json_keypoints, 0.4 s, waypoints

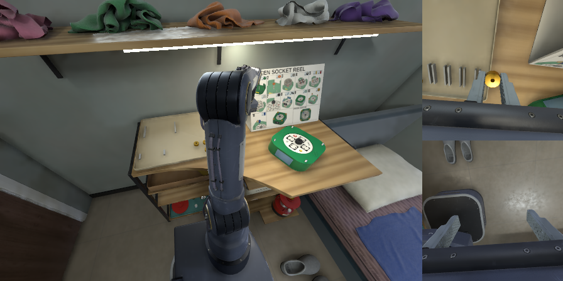R 328 -348 842, 0 0 -100, 0 -100 0, 110. L 229 566 866, -1 0 -100, 100 7 -1, 23. Base. Head 78 47. Camera -13 79 1309, 14 67 -73, 98 -20 0
{"right": {"points": [328.5, -348.2, 961.9, 328.3, -283.1, 841.9, 328.3, -413.1, 841.8]}, "left": {"points": [229.4, 565.4, 985.9, 250.1, 567.0, 865.8, 207.5, 564.2, 866.0]}, "base": [0.0, 0.0, 0.000], "head": [1.370, 0.821]}

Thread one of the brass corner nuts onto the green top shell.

{"right": {"points": [328.4, -348.5, 961.8, 328.3, -283.3, 841.9, 328.2, -413.3, 841.7]}, "left": {"points": [322.3, 547.2, 1002.9, 332.1, 548.5, 882.9, 312.3, 545.6, 883.0]}, "base": [0.1, 0.0, 0.000], "head": [1.369, 0.821]}
